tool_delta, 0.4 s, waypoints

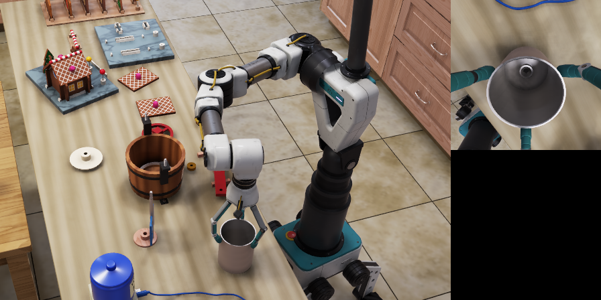R 116 1323 1104, 0 100 0, -77 0 64, 90, tips 0 -51 199, 45 25 199, -45 26 199. Base. Camera 1435, 4 68 73, 100 -6 0

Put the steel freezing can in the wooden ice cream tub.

R499501456500500500485t500526496i465480492m536479492 B500500500
